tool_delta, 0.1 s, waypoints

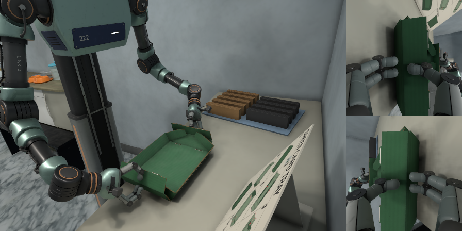R -145 492 546, 75 48 45, -24 83 -50, 16, tips 0 -17 125, 12 16 127, -12 16 126. L 49 493 840, -9 48 -87, -37 -83 -42, 15, tips 0 14 124, 12 -18 127, -12 -18 127. Base. Camera 547, -4 43 90, 100 9 0

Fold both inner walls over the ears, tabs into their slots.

R492491523493504495523t500485507i500509504m500509504 L491509523507504504525t500518507i500492504m500492504 B500500500
